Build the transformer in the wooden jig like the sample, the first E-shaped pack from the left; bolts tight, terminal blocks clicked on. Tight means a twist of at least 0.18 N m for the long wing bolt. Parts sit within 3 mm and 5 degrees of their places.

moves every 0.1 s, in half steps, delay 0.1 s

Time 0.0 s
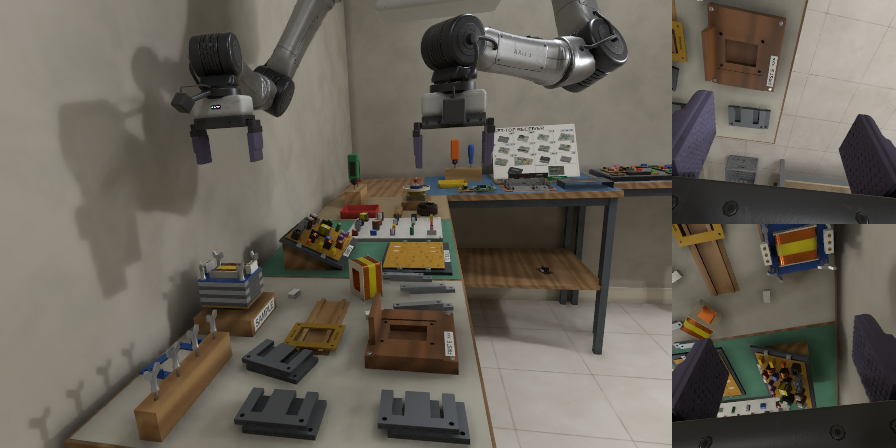C514 R450515442500600500402500522094e459480522 L546521419500600500598500478094e619479456

hold
R501502501
R508506506
R519514518500498500500
R534522531500496500500e523516531
R547528544501494499500e535522544
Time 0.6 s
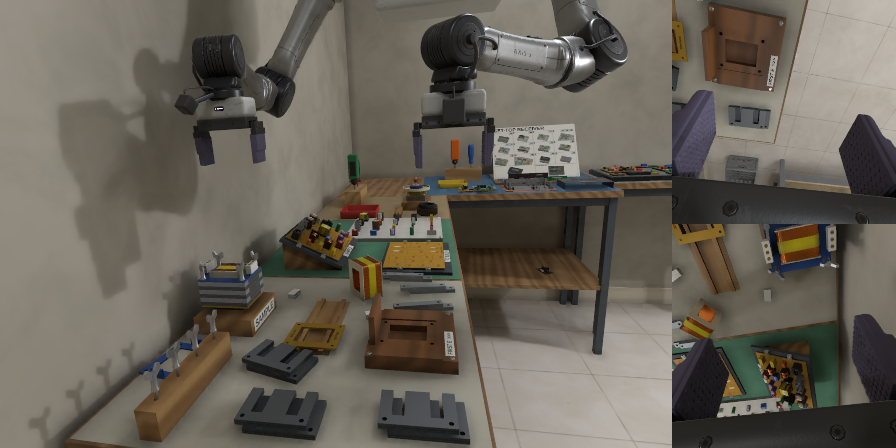C514 R451516443500600500402500522094e460480524 L546521419500600500598500478094e619479456

R559532555501494499500e543524555
R567534566500494500500e550524568
R572534578499494499500e556522581
R576528588e562518590
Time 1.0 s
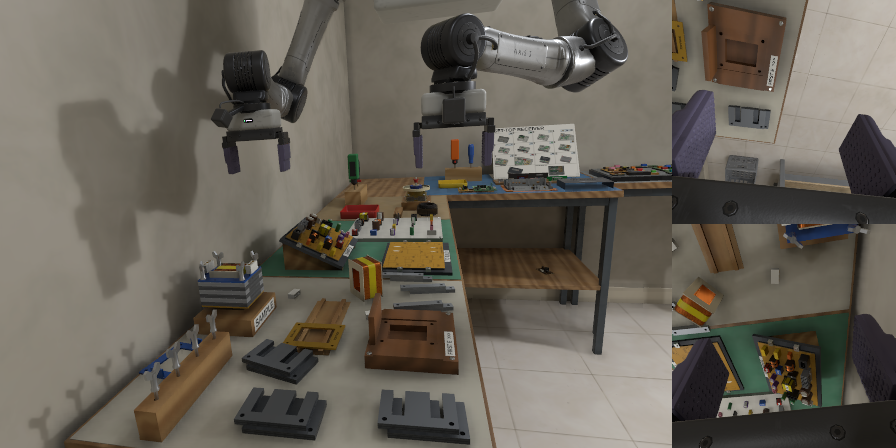C514 R462523454500600500402500517094e469485535 L546521419500600500598500478094e619479456

R577520595500496497500e567510596
R576512599500498497500e570502599
R571504600e573492602
R566496600500502500500e571484600
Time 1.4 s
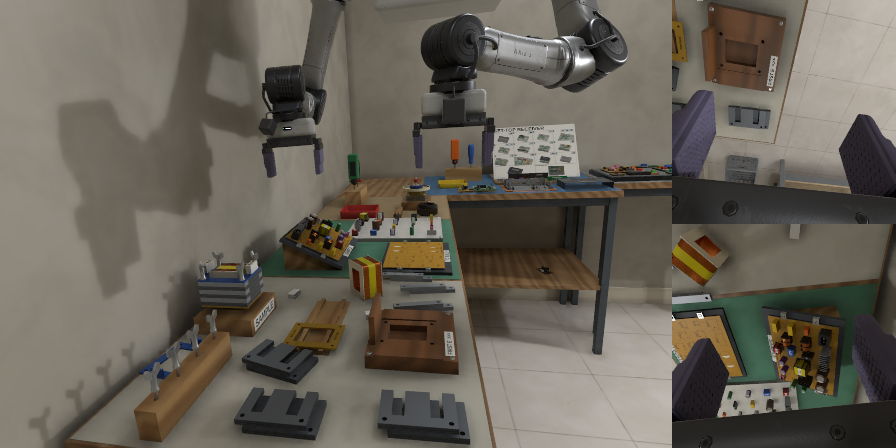C514 R476527471502600500401502515094e482487555 L546521419500600500598500478094e619479456

R559486596500504500500e569476597
R551480590500506500500e565470590
R540476581500506500500e558466580
R533474571501504501500e551466570
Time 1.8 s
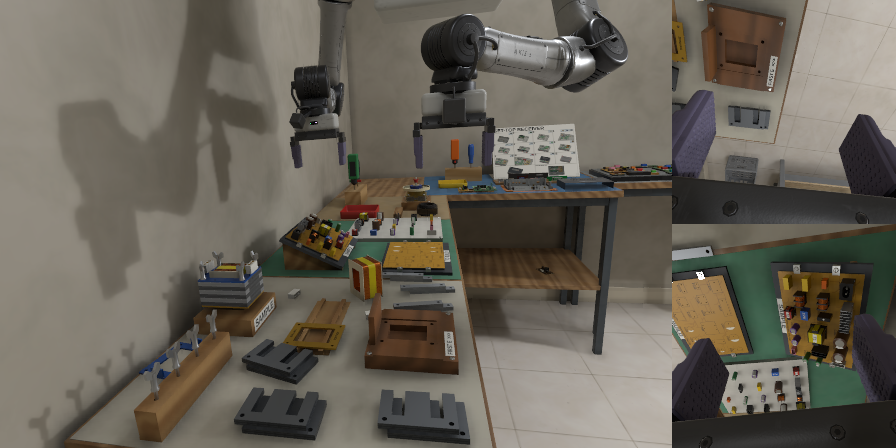C514 R489525491502600499401502517094e496483575 L546521419500600500598500478094e619479456

R525474559500504503500e545468557
R518478546500504503500e535472544
R512484533501504501500e526478531
R506490519
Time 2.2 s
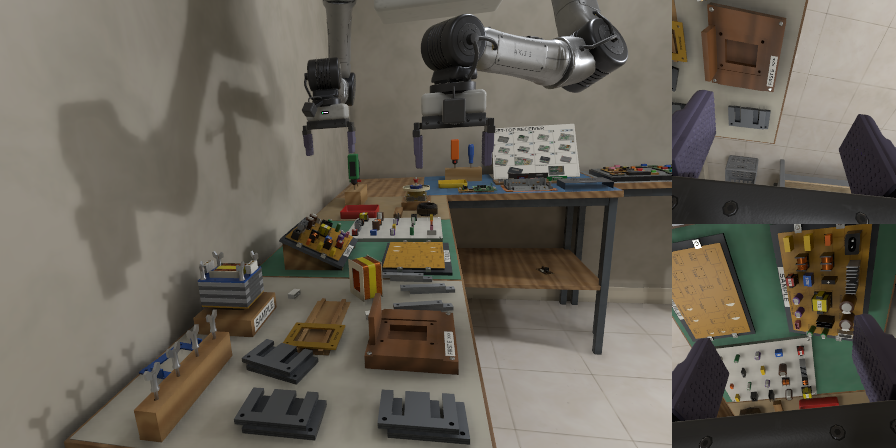C514 R495520505501600499402501520094e505476588 L546521419500600500598500478094e619479456

R504496507
hold
hold
L516500520
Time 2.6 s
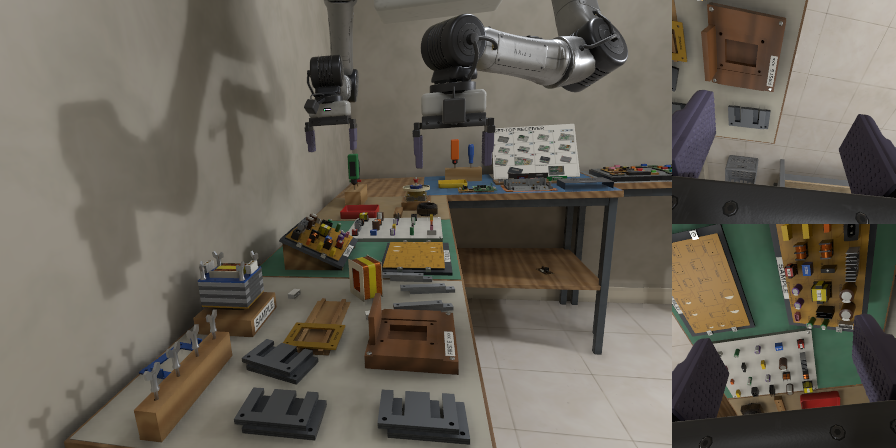C514 R497518508500600500402500521094e507474590 L546521419500600500598500478094e619479456

L532502544
L550504568500498500500
L558502580
L563502586500496500500
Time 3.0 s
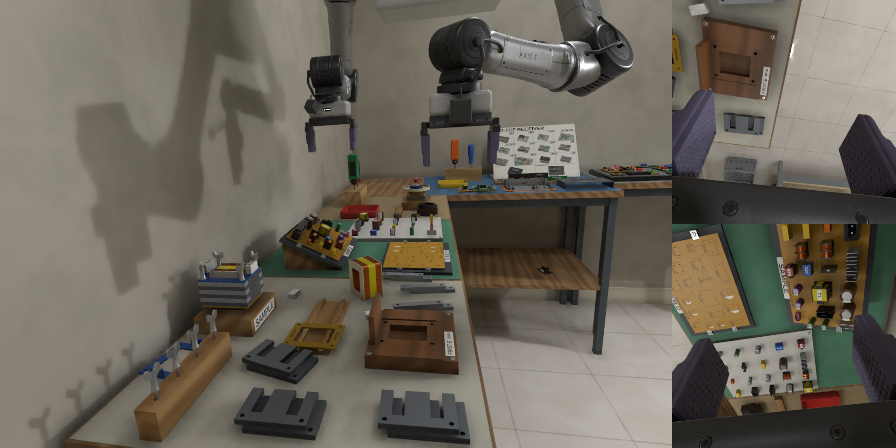C514 R497518508500600500402500521094e507474590 L550521425500600500598500478094e626482461

L566504589
L565504587
L566504589501498499500
L566504589e574500554
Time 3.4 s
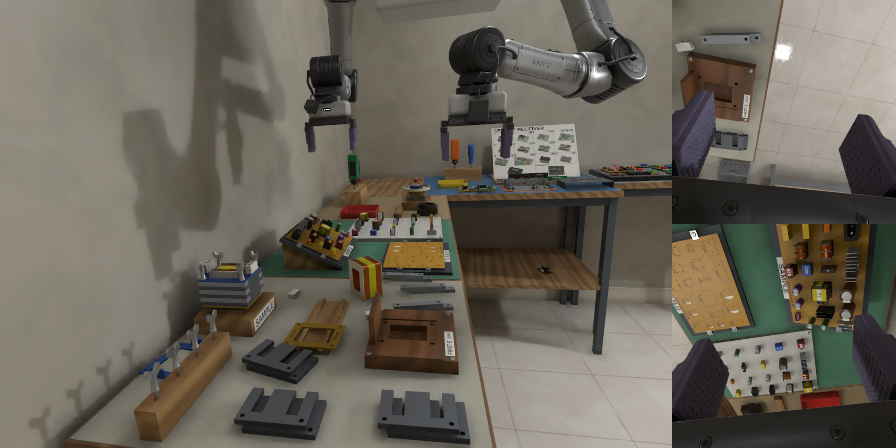C514 R496518508500600500402500521094e507474590 L564522445499600500598500480094e641486473

L565504590501498499500e576494552
L565502587500498500500
L566502589500496500500
L566504589
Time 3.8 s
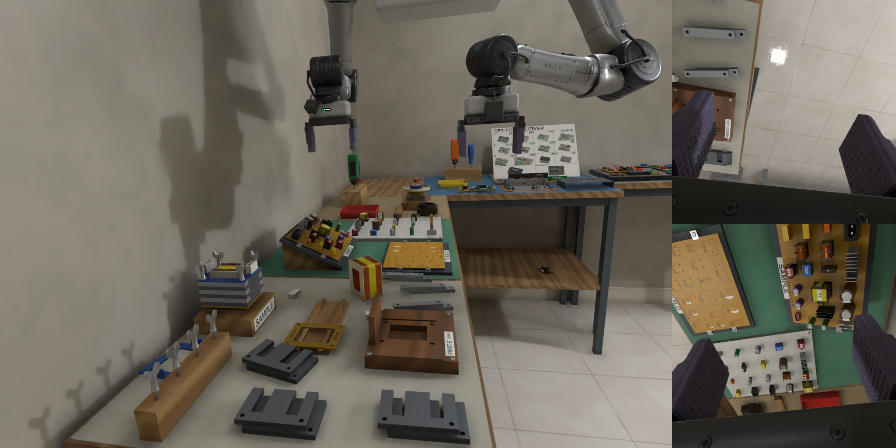C514 R497518508500600500402500521094e507474590 L576522461500600500598500482094e656485484

L565506587
L565508587500498500500
L563512589
L563516589501498499500e568458549
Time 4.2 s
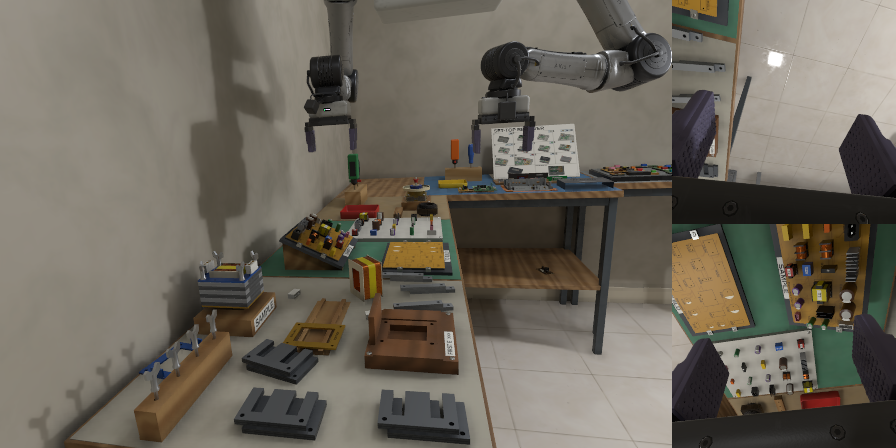C514 R496518508500600500402500521094e507474590 L591523481500600499599500484094e672480497

L562518587501498499500e563454545
L562516587500496500500e561450545
L565512590e561446545
L566504589500498500500
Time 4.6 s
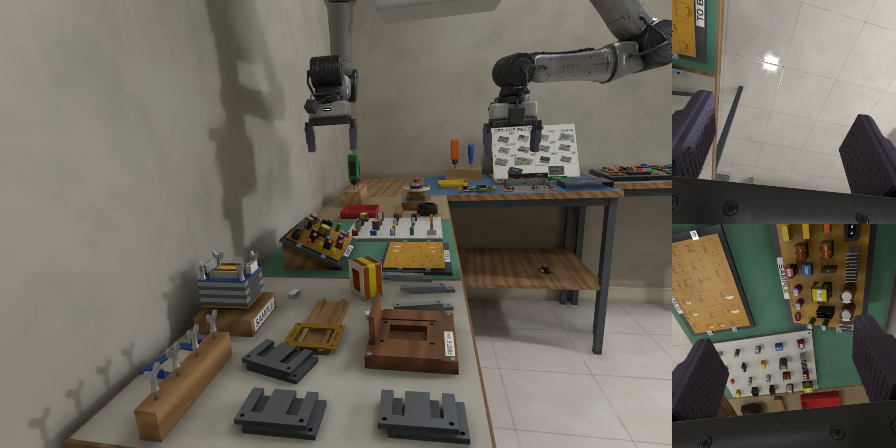C514 R496518508500600500402500521094e507474590 L602526497500600500599500485094e685470508

L566496586500498500500
L563490586
L562488582500498500500
L551488567
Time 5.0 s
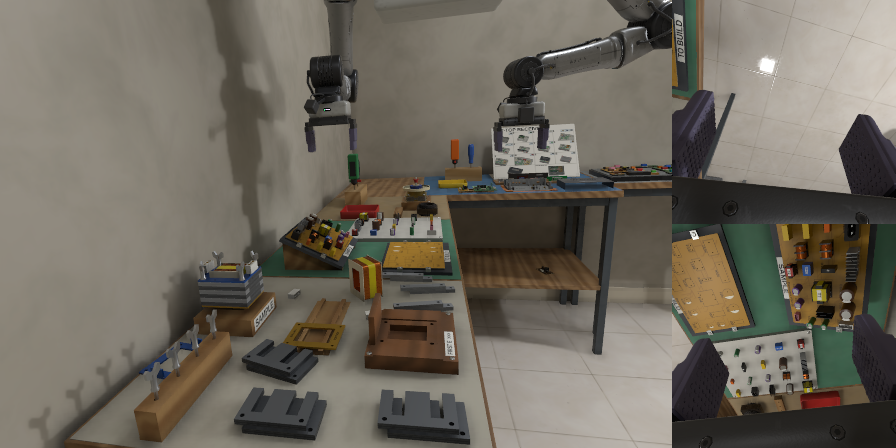C514 R497518508500600500402500521094e507474590 L617526518500600500599500487094e696458516

L539490548501498499500
L520496525
hold
L500500500
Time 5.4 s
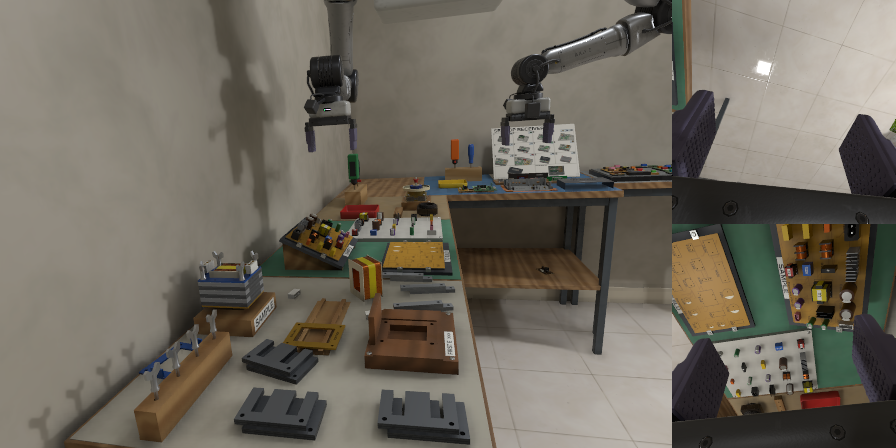C514 R497518508500600500402500521094e507474590 L626524529500600500599500489094e702450519

hold
hold
B501500497
B502500491
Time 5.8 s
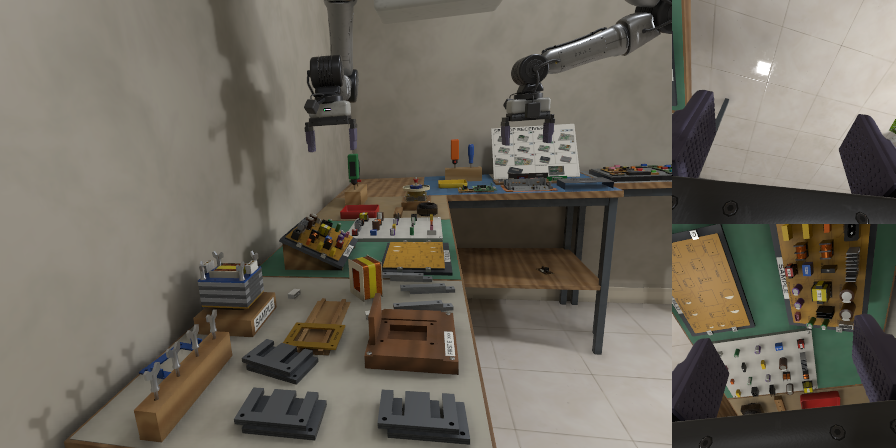C514 R497518508500600500402500521094e507474590 L626524529500600500599500488094e702450519

B504500484
B505500477
B507500470
B509500463
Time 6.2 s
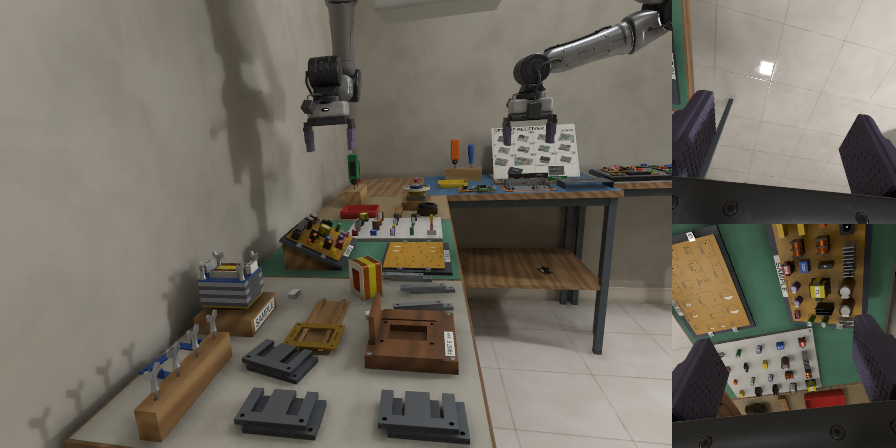C514 R495518510500600500404500526094e509474591 L625524524500600500599500483094e701450512

B511501457
B512501451
B514502446
B516503440
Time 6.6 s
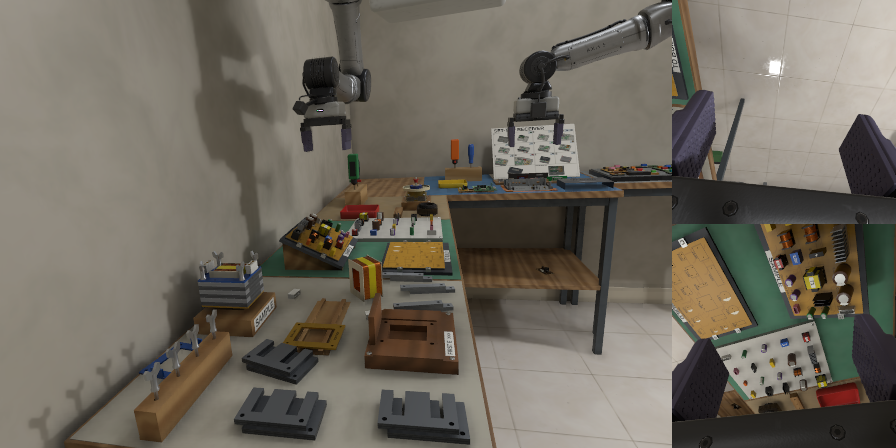C514 R493518514500600499407500537094e516474593 L624524514500600500596500473094e697450492

B518504435
B519504431
B521506427
B522508422
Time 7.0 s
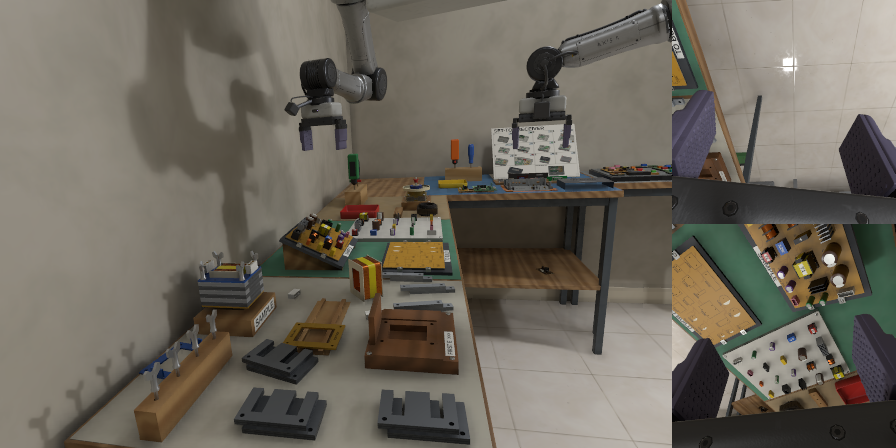C514 R491518522500600499416500555094e528474594 L618524494500600500589500454094e688450462

B523510419
B524511416
B525513414
B524516412
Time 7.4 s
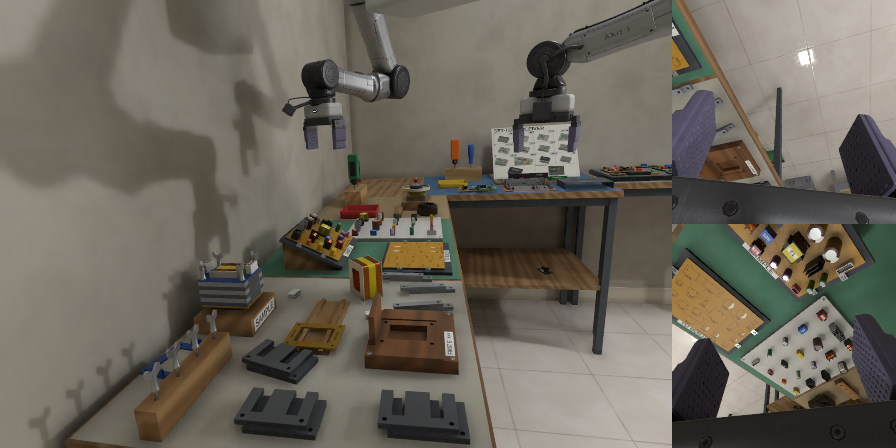C514 R492518529500600500432500573094e544474591 L610524472500600500575500434094e670450426

B524518411
B523519410
B522521410
B520522410
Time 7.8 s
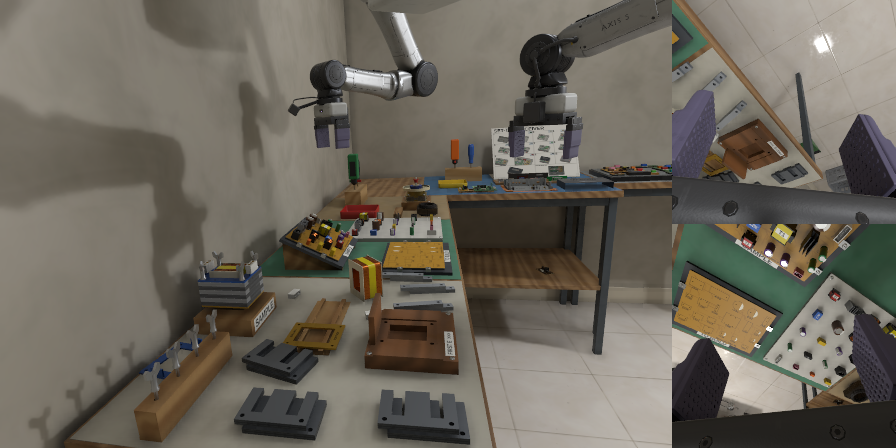C514 R496518533500600499450500586094e563474581 L599524452500600500559500419094e643450389

B519523411
B517524413
B515524415
B512523417
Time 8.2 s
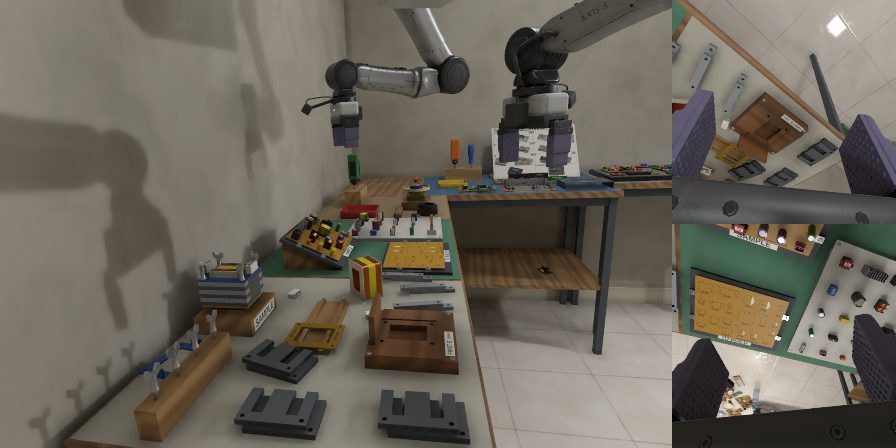C514 R507518536500600500476500597094e582474565 L582524429500600500534500406094e611450360

B510522420
B508522424
B507521428
B505519431
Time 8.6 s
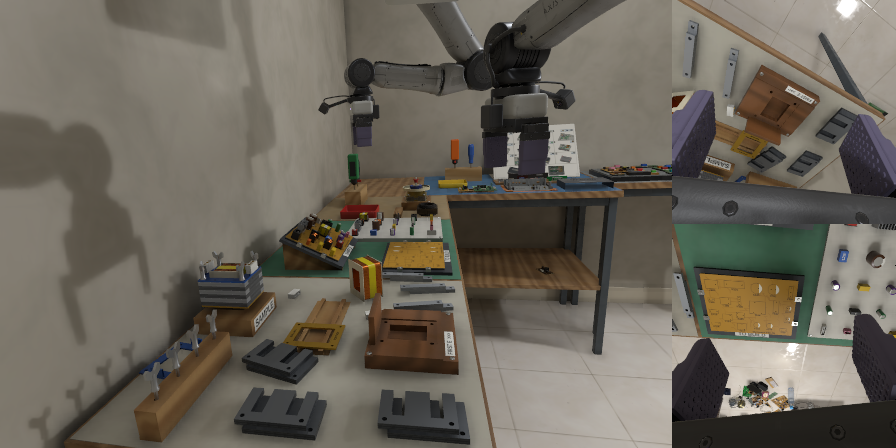C514 R518518536499600500498500600094e598474547 L568524415500600500512500401094e579450341

B504517436
B503516442
B502514447
B500512453
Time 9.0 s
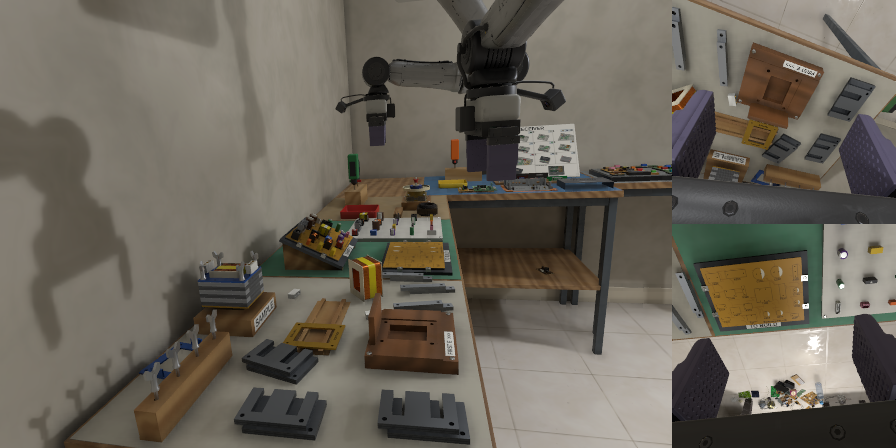C514 R529518535499600500516500599094e609474530 L555524407500600500494500400094e552450331

B500510459
B500509466
B500507472
B500505479
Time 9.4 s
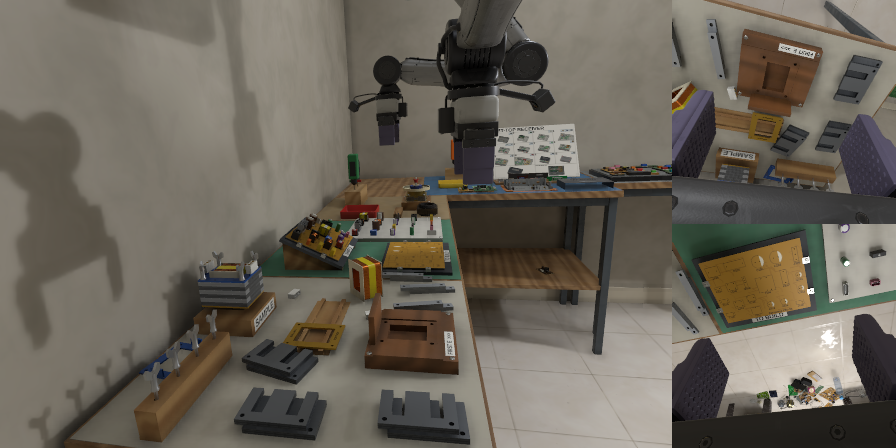C514 R536518533499600500527500596094e616474518 L548524403500600500482500402094e535450328

B500503485
hold
hold
hold
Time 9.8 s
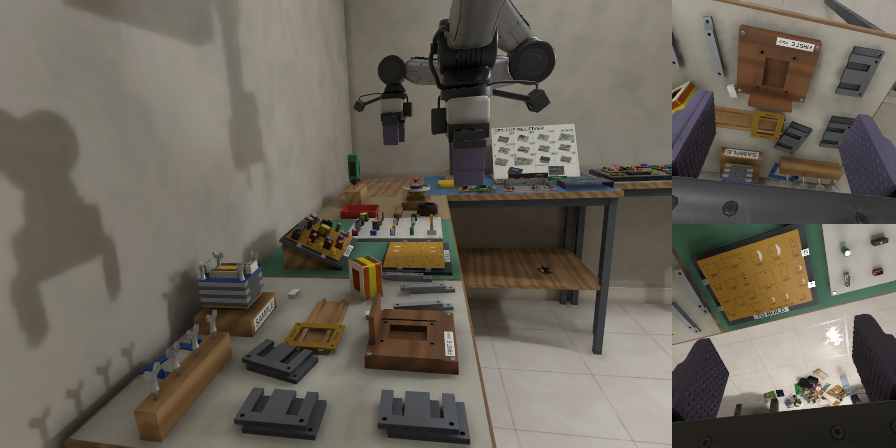C514 R538518532500600500531500595094e618474514 L546524402500600500479500402094e529450327

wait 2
R500502500 L500502500
R500512500e500512500 L500512500e500512500
R500528500e500528500 L500528500e500528500
R500544500e500542500 L500544500e500542500
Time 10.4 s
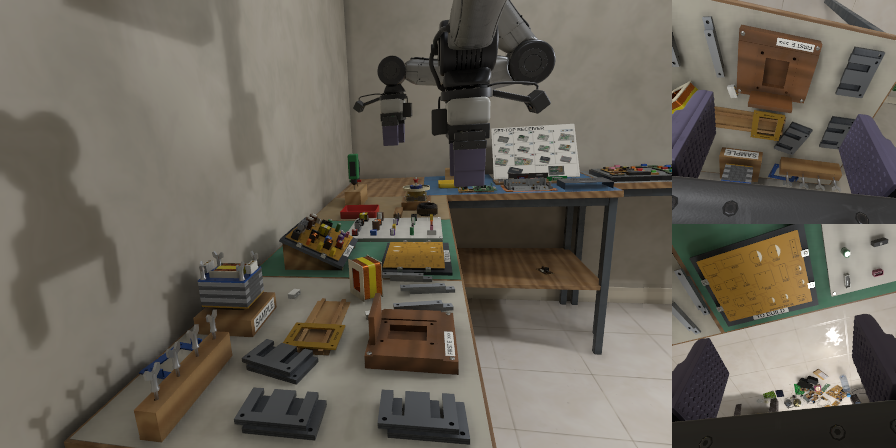C514 R538519532500600500531500595094e618475514 L546525402500600500479500402094e529450327

R500550500e500544500 L500550500e501546501
R500552500e500544500 L500552500e501548501
R500546500e500544500 L500546500e500546500
R500534500e500544500 L500534500e499542499
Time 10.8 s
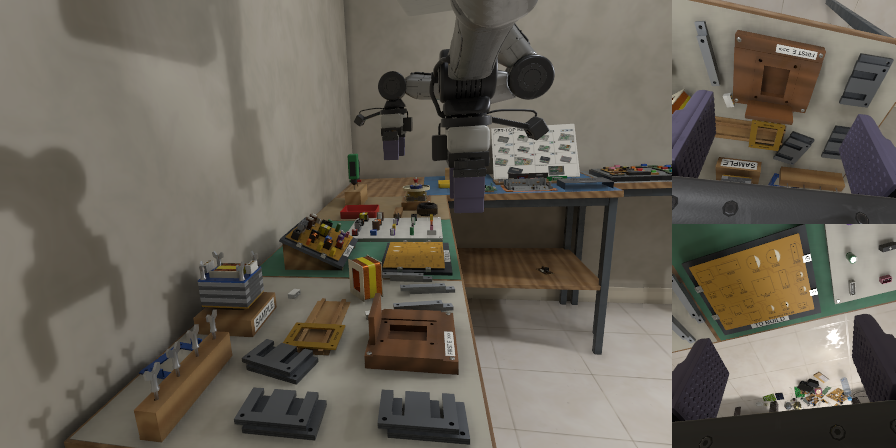C514 R538528532500600500531500595094e618484514 L546534402500600500479500402094e529459328

R500516500e500528500 Le497524497
hold
hold
hold
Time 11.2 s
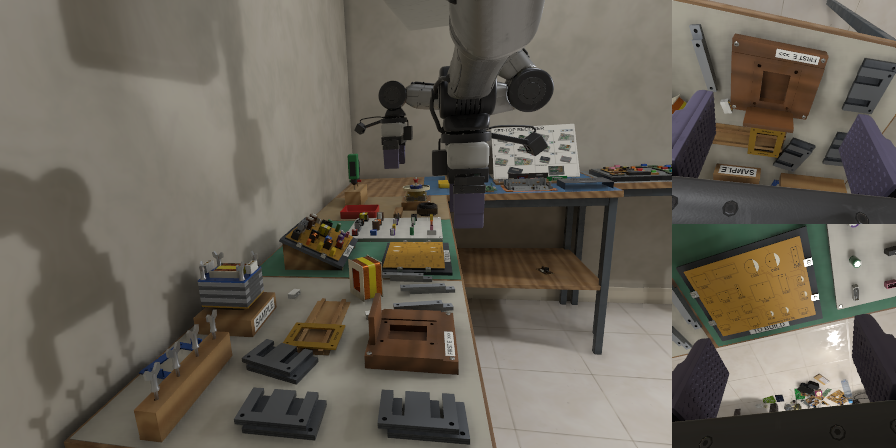C514 R538533532500600500531500595094e618490514 L546539402500600500479500402094e529465327

hold
L479518503
L456536508
L432554514
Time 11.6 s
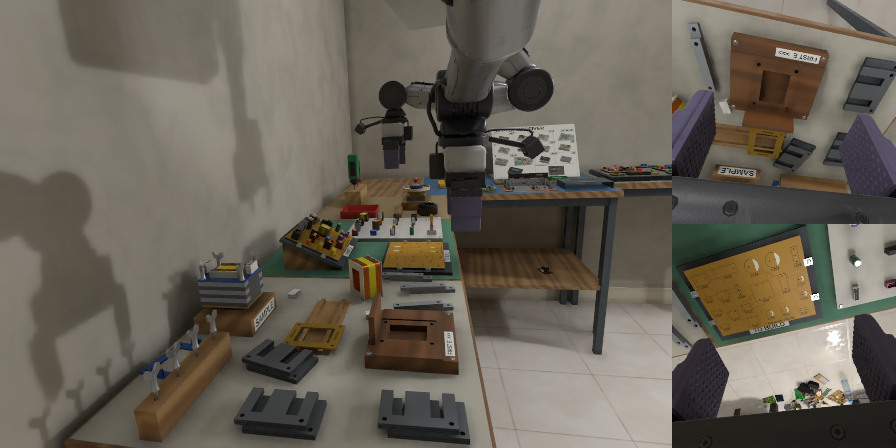C514 R538533532500600500531500595094e618489514 L544541402500600500479500402094e528465328

L420562517
L413568518500502500500
L412570517
L412568517
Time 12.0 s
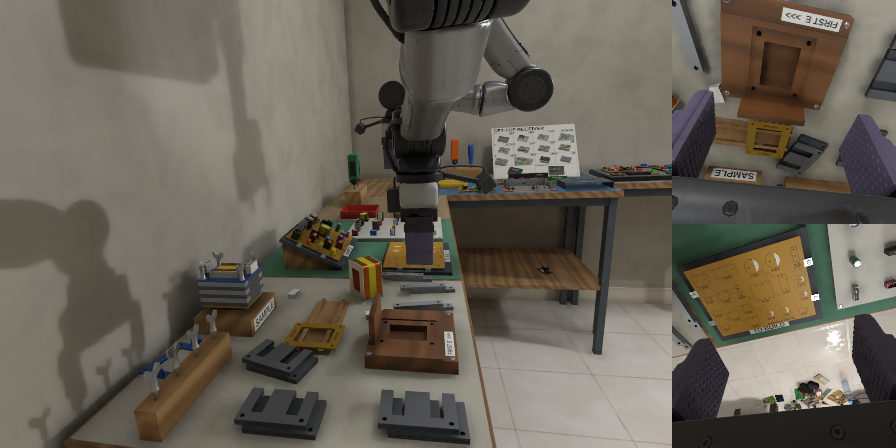C514 R538533532500600500531500595094e618489514 L527554405500600499478500402094e522471332

L414568517
L414568517e461534534
L419566515
L432554514
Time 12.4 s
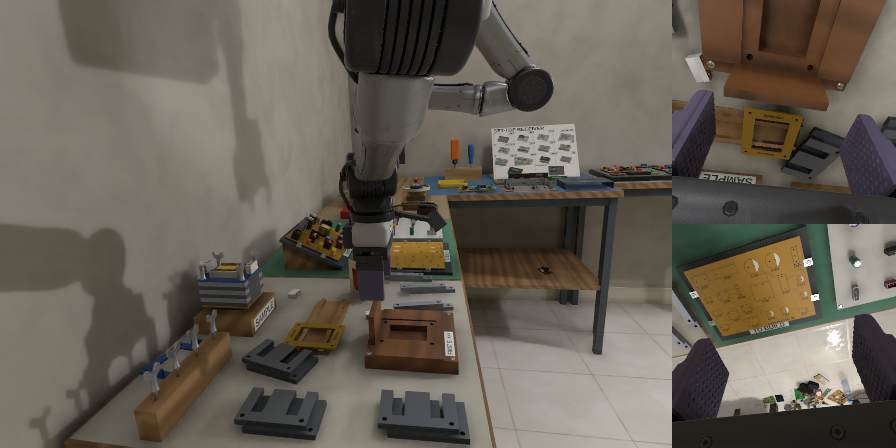C514 R538533532500600500531500595094e618489514 L509569409500600500478500402094e515479338

L452542510
L476524506
hold
hold
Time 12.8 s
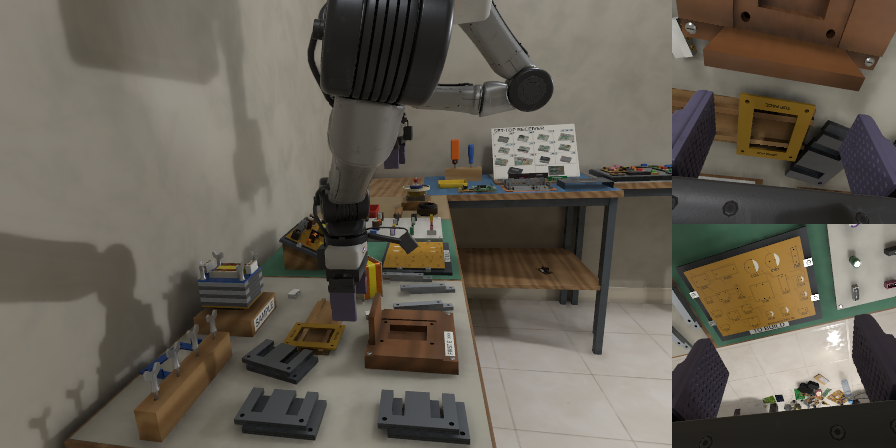C514 R538533532500600500531500595094e618489514 L501576411500600500478500402094e510483344

L501498499
hold
hold
L483516505500502500496
L464534509
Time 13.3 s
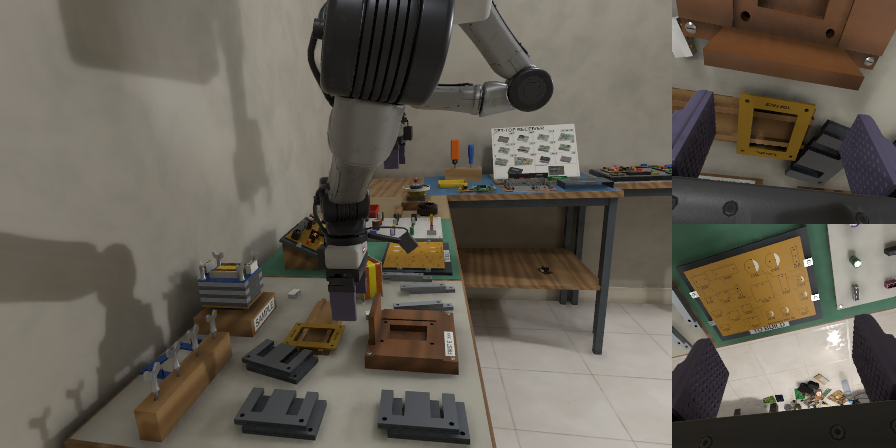C514 R538533532500600500531500595094e618489514 L501576411500600500478500402094e510483344

L450544514
L451546512
L464542509
L480534505
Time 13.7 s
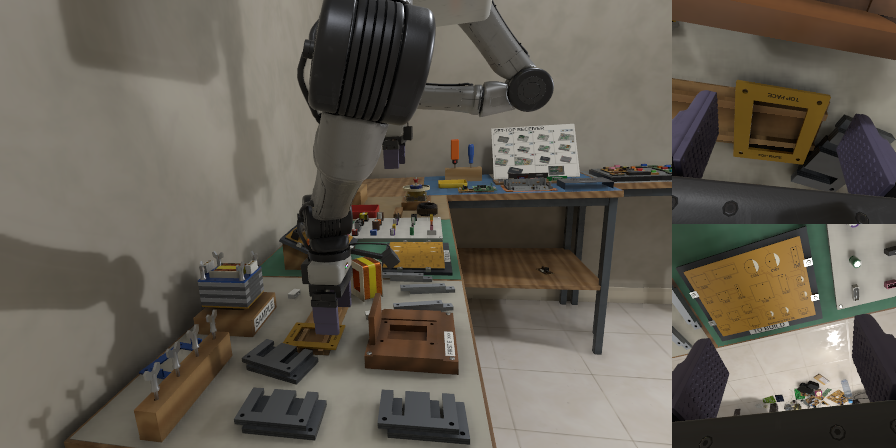C514 R538533532500600500531500595094e618489514 L492584413500600500477500403090e507488350

L494530503
L500526500
L500516500
hold
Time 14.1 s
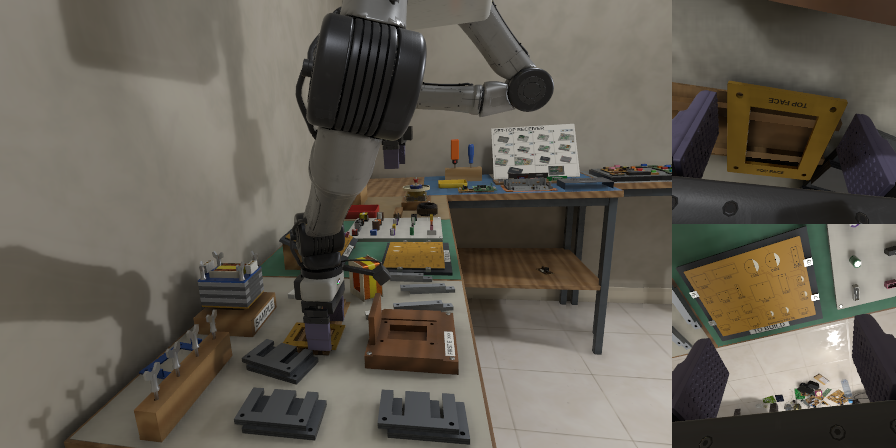C514 R538533532500600500531500595094e618489514 L490591413500600500477500403090e507491354

hold
L500500500500500500460
L500500500500500500460
L500500500500500500460
hold
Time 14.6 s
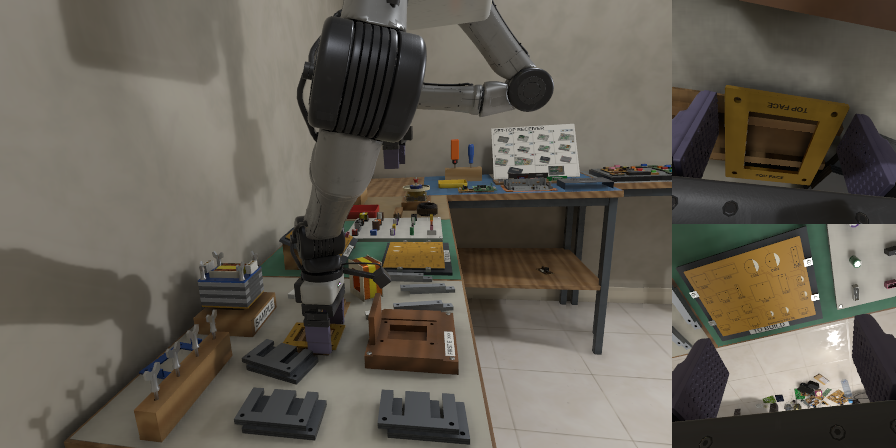C514 R538533532500600500531500595094e618489514 L490591413500600500477500403090e507491354

L500500500500500500460
L500500500500500500460
L500500500500500500490
L500500500500500500490
L500500500500500500490
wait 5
L503478500
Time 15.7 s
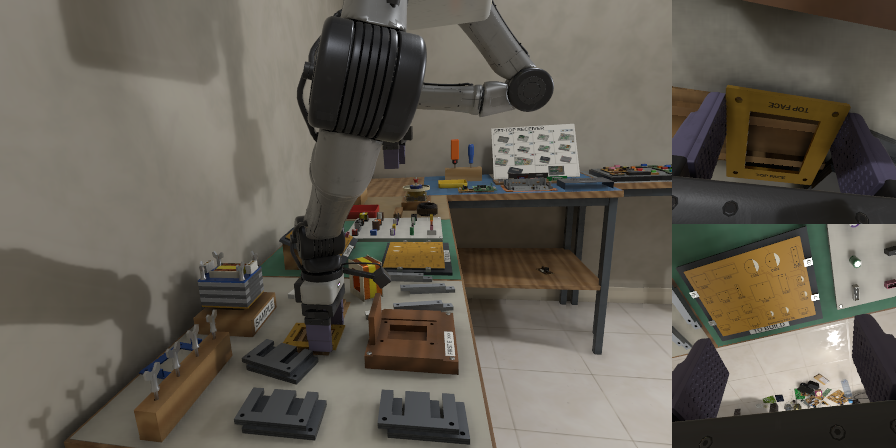C514 R538533532500600500531500595094e618489514 L490591413500600500477500403079e507491354

L507452499e493478471
L516424493
L526408492
L540404490
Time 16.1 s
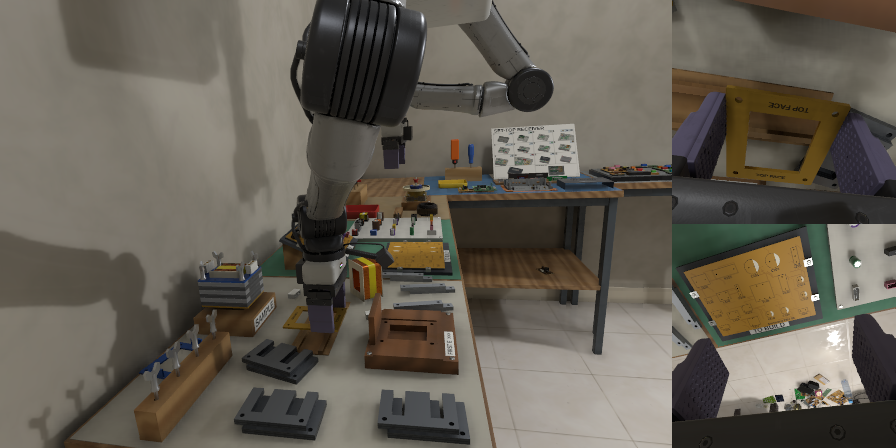C514 R538533532500600500531500595094e618490514 L492580413500600500477500403079e506487349

L553410489
L574436483
L593462479
L607486477e545482475
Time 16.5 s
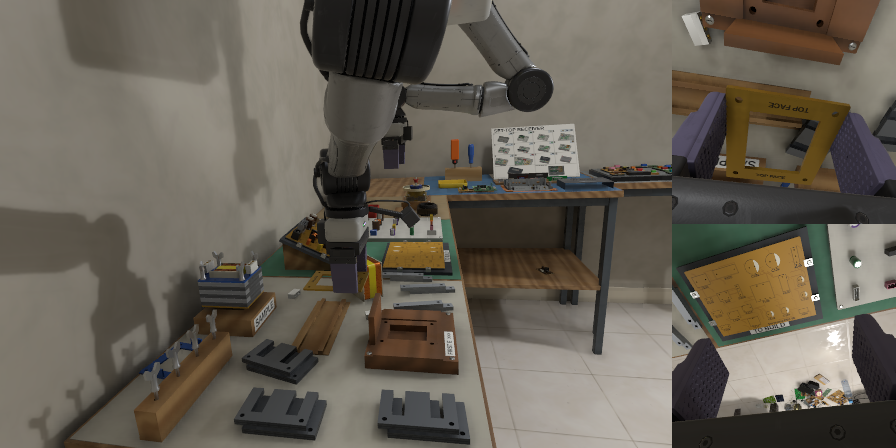C514 R538533532500600500531500595094e618490514 L504564410500600500477500403079e509479340

L607498477501498501500e547486483
L601518480
L590538482
L560566488
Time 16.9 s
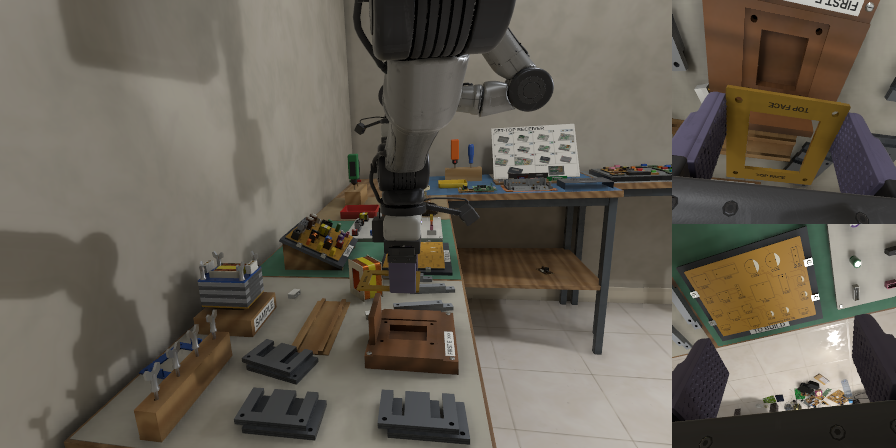C514 R538533532500600500531500595094e618489514 L526566406499600500478500402079e519476336

L530584494
L509580497
L503562500
L499534499
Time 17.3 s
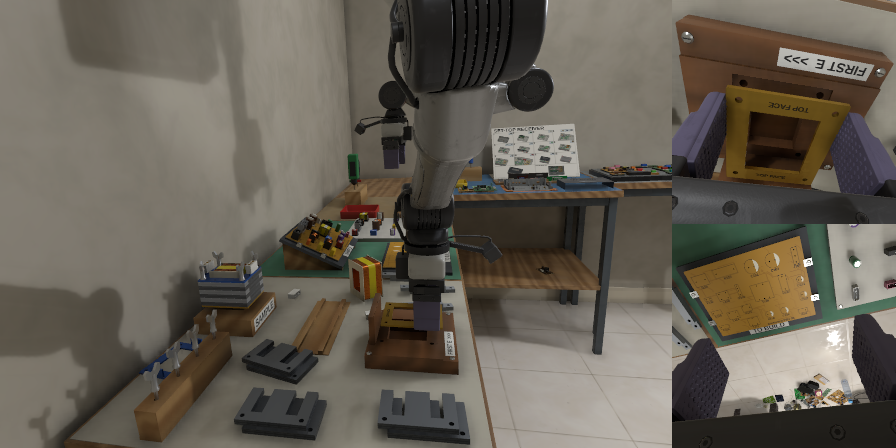C514 R538533532500600500531500595094e618489514 L532580404499600500478500402079e526482341

hold
hold
hold
L494504503496500493500
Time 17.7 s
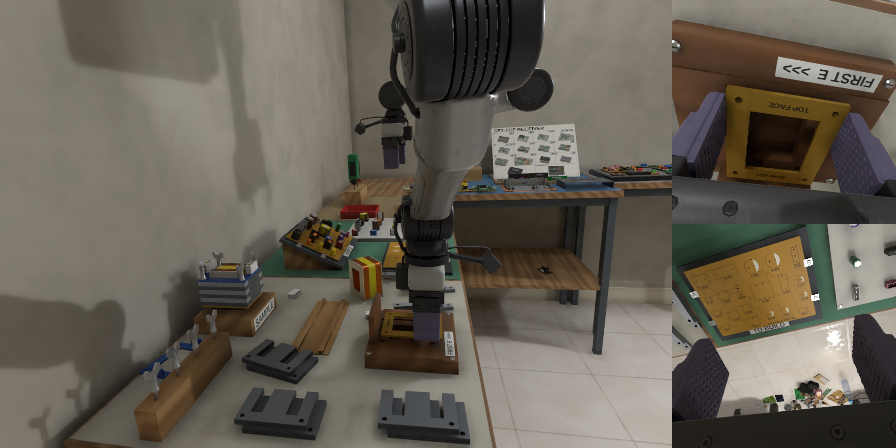C514 R538533532500600500531500595094e618489514 L531584404499600500478500402079e527484343

L490508504491500487500
L488510505
L494510503496500496500
L499506501
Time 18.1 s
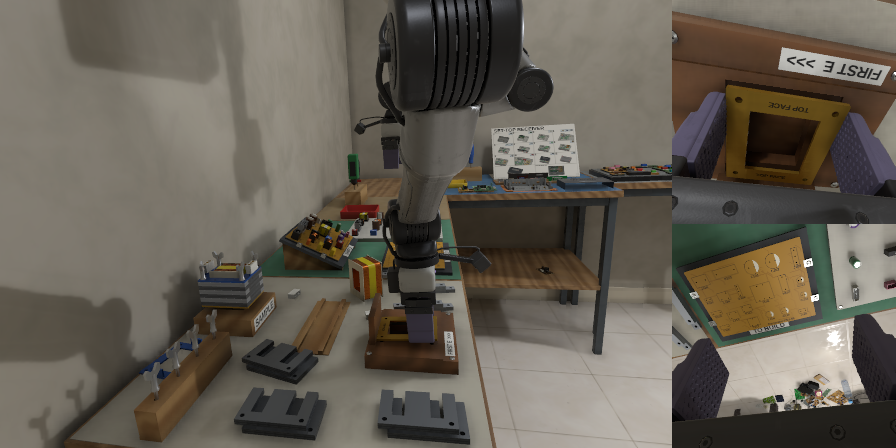C514 R538533532500600500531500595094e618489514 L530586405505600496478497403079e524486345

L496502504
L496500507
L497500506e491504503
hold
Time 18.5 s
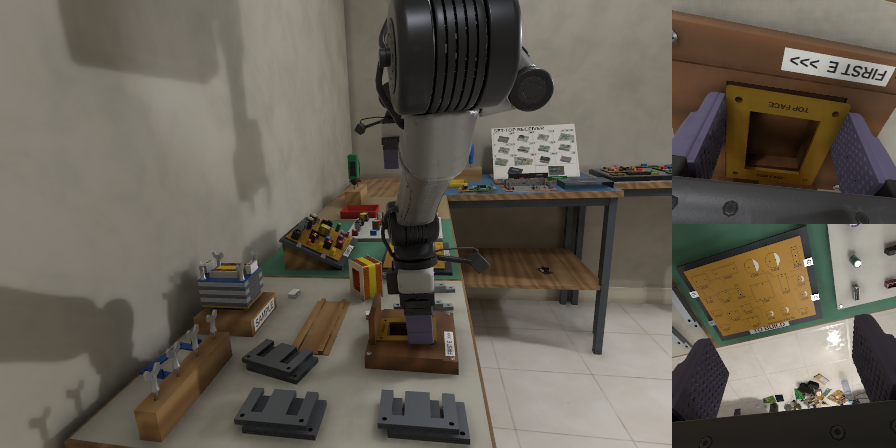C514 R538533532500600500531500595094e618489514 L529586406506600495478497402079e524487346

hold
hold
L499500501501500501500
L500502500503500503500
L500504500505500506500
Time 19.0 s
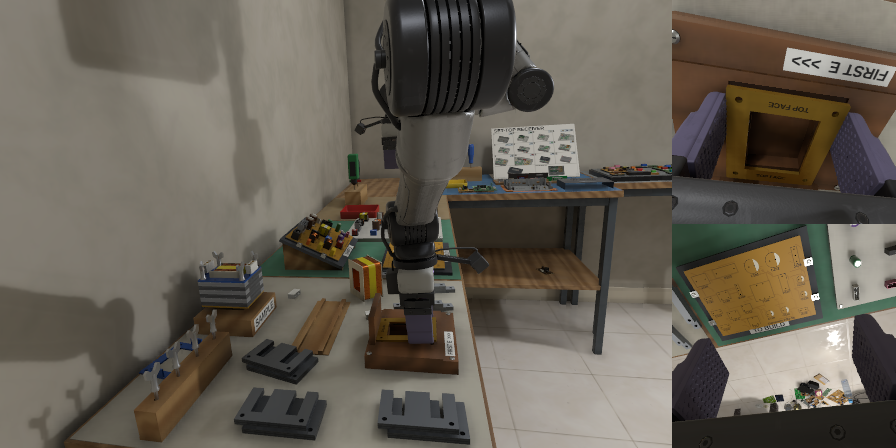C514 R538533532500600500531500595094e618490514 L529586406506600495478497402079e523487346

L500506500507500507510
L500504500506500503507
hold
L500500500500500500500
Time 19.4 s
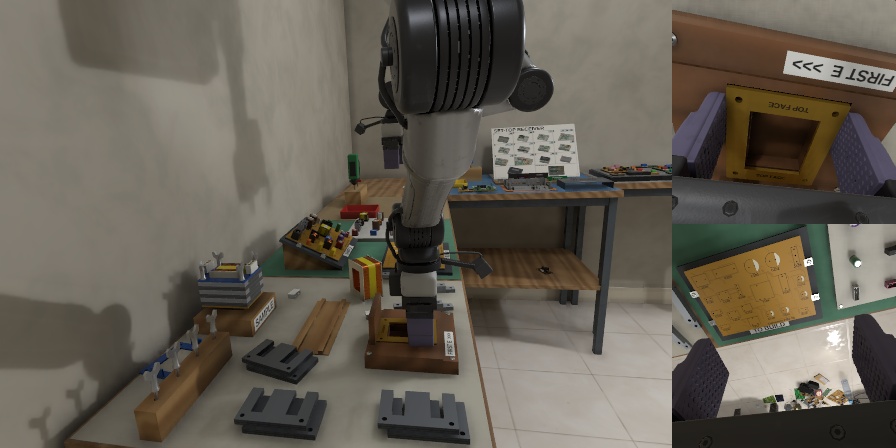C514 R538533532500600500531500595094e618490514 L530587406502600499478500402079e525486345

hold
hold
hold
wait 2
L498482507500504500490
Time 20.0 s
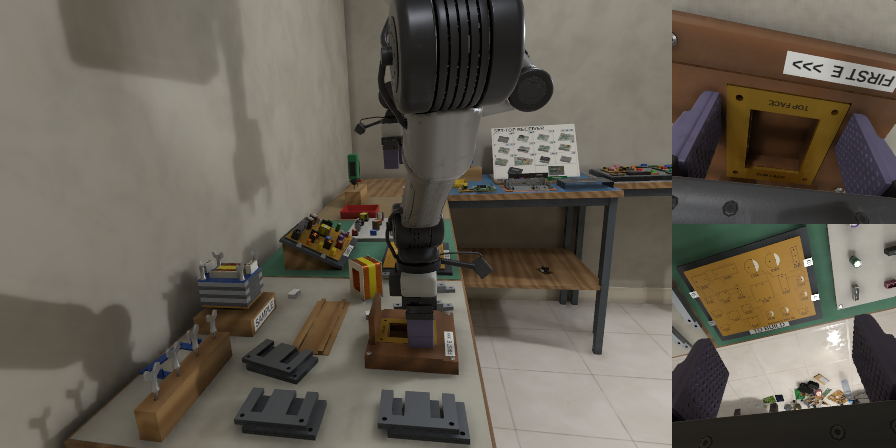C514 R538533532500600500531500595094e618490514 L530587406502600499478500402086e525486345

L495462515500510500500
L486448538500522500500
L478446559501534501500
L473446580501546501500
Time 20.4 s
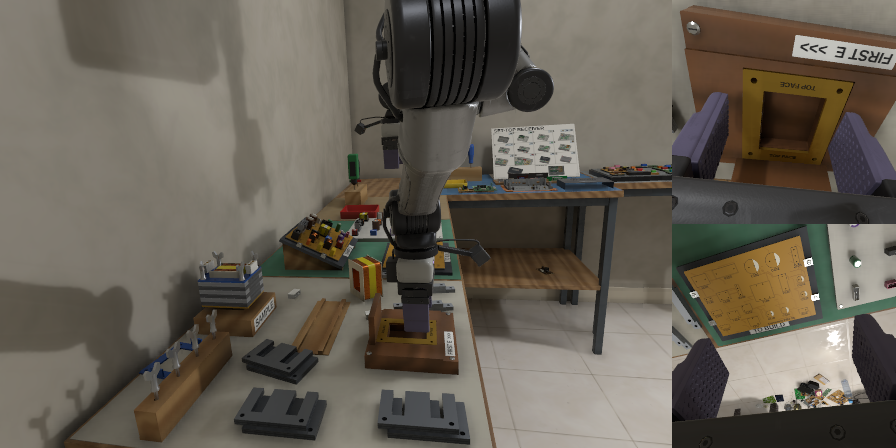C514 R538533532500600500531500595094e618490514 L528581409502600499471500404076e523485344

L473450591501552501500
L469460599501558501500e450540560
L467468602500560500500e444542572
L464472602500560500500e443538577
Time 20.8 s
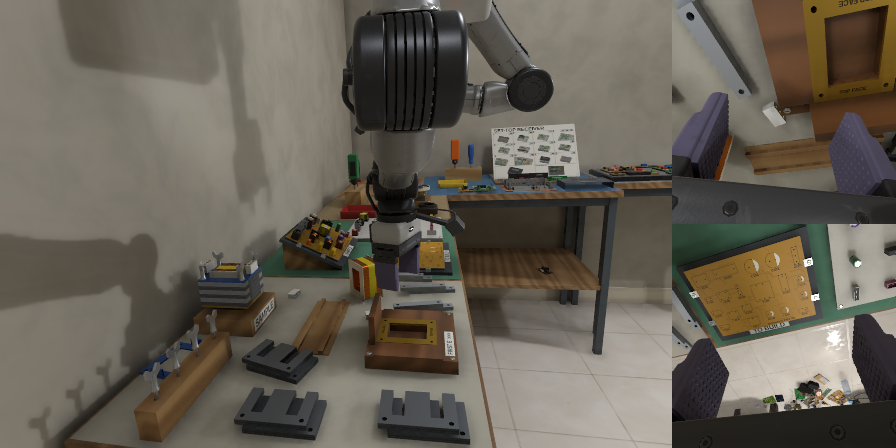C514 R538533532500600500531500595094e618490514 L523572424501600500444500417076e515491353

L467474596501556501500e449532577
L475480578501546501500e457524565
L481486556500532500500
L490492528500518500500
